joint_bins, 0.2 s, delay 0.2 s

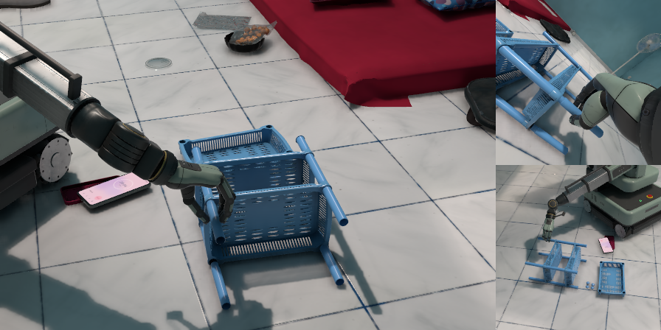R joints 97 73 151 137 53 -46 -85, 75 -768 164, 9 -26 -96, 71 -66 25, 16, tips 16 29 124, 21 61 126, 5 59 125, -13 56 122. Torso joints 23. Camera -938 -1420 989, 75 42 -51, 49 -87 -1

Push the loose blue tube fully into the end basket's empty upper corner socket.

128 128 128 128 128 128 128 91 128 123 128 128 133 128 128 135 128 128 135 128 128
